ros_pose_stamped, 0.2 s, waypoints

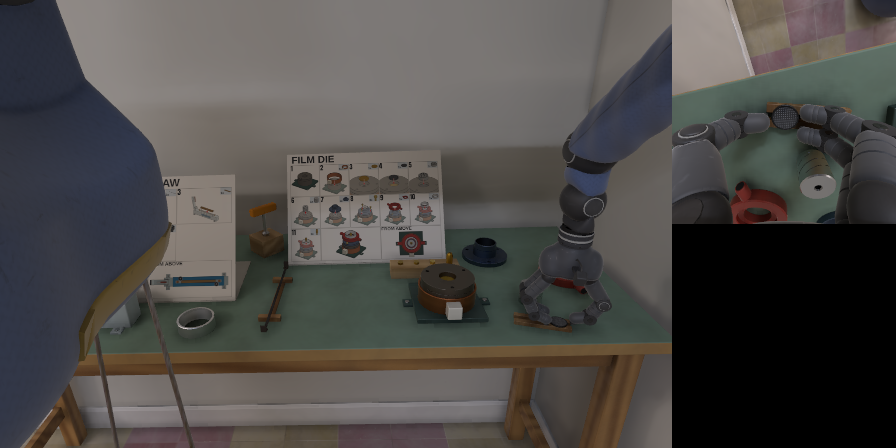R 572 -754 835, -1 0 -100, 15 99 0, 34, tips 0 -29 159, 15 28 160, -15 28 160. Base. Camera -254 -434 1410, 90 15 -41, 15 -99 -4
pose: {position: {x: 0.5717, y: -0.7536, z: 0.8350}, orientation: {x: -0.075, y: -0.997, z: 0.000, w: 0.003}}
gripper: {position: 0.0337}
thumb: {thumb_x: 0.0000, thumb_y: -0.0286, thumb_z: 0.1589}
index: {index_x: 0.0152, index_y: 0.0276, index_z: 0.1604}
middle: {middle_x: -0.0152, middle_y: 0.0275, middle_z: 0.1605}
base: {forward: 0.0000, left: 0.0000, turn_left: 0.000}

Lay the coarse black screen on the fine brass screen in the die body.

pose: {position: {x: 0.5717, y: -0.7536, z: 0.8310}, orientation: {x: -0.075, y: -0.997, z: 0.000, w: 0.003}}
gripper: {position: 0.0324}
thumb: {thumb_x: 0.0000, thumb_y: -0.0285, thumb_z: 0.1590}
index: {index_x: 0.0152, index_y: 0.0269, index_z: 0.1597}
middle: {middle_x: -0.0152, middle_y: 0.0275, middle_z: 0.1606}
base: {forward: 0.0003, left: -0.0001, turn_left: 0.000}
